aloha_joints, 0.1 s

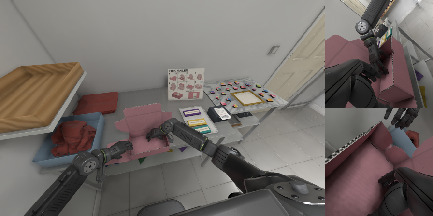R joints 30 22 -48 80 61 -57 -55, 501 -47 853, 14 -1 -99, 13 99 1, 79, tips 13 -7 104, 18 85 106, 4 85 105, -11 86 102, -23 82 89. L joints -1 42 -26 121 53 -46 -34, 413 125 935, 28 -14 -95, -42 87 -25, 58, tips 12 -4 104, 18 -75 105, 3 -75 105, -11 -75 102, -23 -75 91. Torso joints 848. Base. Camera 132 -17 1521, 69 -15 -71, -21 -98 0
[-0.016, 0.735, -0.448, 2.104, 0.927, -0.806, -0.596, 0.72, 0.012, -0.004, 0.104, 0.018, -0.075, 0.105, 0.003, -0.075, 0.105, -0.011, -0.075, 0.102, -0.023, -0.075, 0.091, 0.531, 0.390, -0.842, 1.399, 1.063, -0.991, -0.959, 0.98, 0.013, -0.007, 0.104, 0.018, 0.085, 0.106, 0.004, 0.085, 0.105, -0.011, 0.086, 0.102, -0.023, 0.082, 0.089, 0.848, 0.000, 0.000, 0.000]

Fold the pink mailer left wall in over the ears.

[-0.210, 0.874, -0.355, 2.080, 1.404, -0.588, -0.895, 0.82, 0.012, 0.000, 0.104, 0.018, -0.079, 0.105, 0.003, -0.079, 0.105, -0.011, -0.080, 0.102, -0.023, -0.080, 0.090, 0.531, 0.375, -0.847, 1.351, 1.065, -0.974, -0.985, 0.98, 0.013, -0.007, 0.105, 0.018, 0.085, 0.106, 0.003, 0.085, 0.105, -0.011, 0.086, 0.102, -0.024, 0.085, 0.087, 0.847, 0.000, 0.000, 0.000]
